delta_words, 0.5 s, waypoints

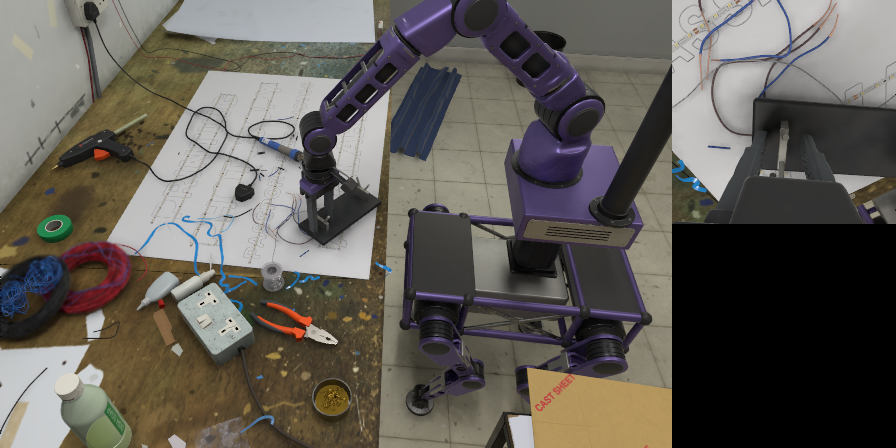R -36 828 811, 0 100 0, 71 0 71, 36. Camera 860, 0 72 70, 100 0 0

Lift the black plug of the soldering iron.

R left 6 up 72 away 6 tipaway 3 ccw 19 tipleft 4 open 7
